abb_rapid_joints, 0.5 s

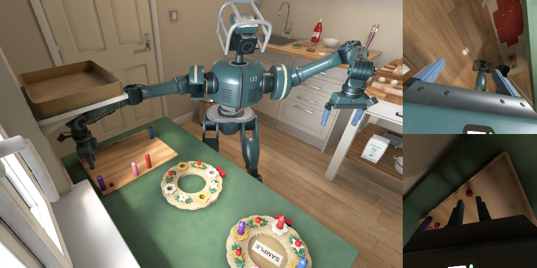R joints 78 74 -71 48 -98 94 -133, 412 -672 47, -1 0 -100, -96 -28 1, 28. L joints -21 126 34 100 124 -91 28, 408 349 236, 0 0 -100, 0 -100 0, 110. Torso joints 262. Base. Camera 1138 -190 705, -82 0 -58, 0 100 -1
T_ROB_R: MoveAbsJ [77.9,73.8,-71.1,48.4,-97.8,93.7,-132.6], vmax, fine, tool0;
T_ROB_R: g_MoveTo 28.5;
T_ROB_L: MoveAbsJ [-21.3,125.8,33.7,100.4,123.9,-91.0,27.8], vmax, fine, tool0;
T_ROB_L: g_MoveTo 110.0;
Set_torso [261.8];
Set_base [0.0,0.0,0.0];

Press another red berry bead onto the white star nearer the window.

T_ROB_R: MoveAbsJ [77.8,73.0,-71.2,46.2,-98.3,92.8,-134.6], vmax, fine, tool0;
Set_base [-0.2,0.1,0.0];
